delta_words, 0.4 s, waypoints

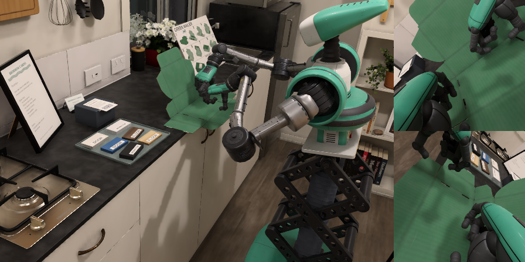R 82 688 1683, 0 100 0, -59 0 -81, 27, tips 16 17 107, 16 75 107, 6 44 74, -10 40 66, -21 39 60. L 108 671 1518, -12 99 6, 89 14 -43, 30, tips 15 -15 111, 16 -76 107, 6 -44 74, -10 -41 66, -22 -39 60. Base. Camera 1631, 3 46 89, 100 -6 0

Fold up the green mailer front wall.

R left 1 down 17 away 1 ccw 3 tipright 1 close 3t500503499i500499500m500500500r500500500l500500499 L right 54 down 50 away 13 tipaway 4 tipleft 9 close 4t501497496i500501500m501500500r500501500l501500500 B500500500
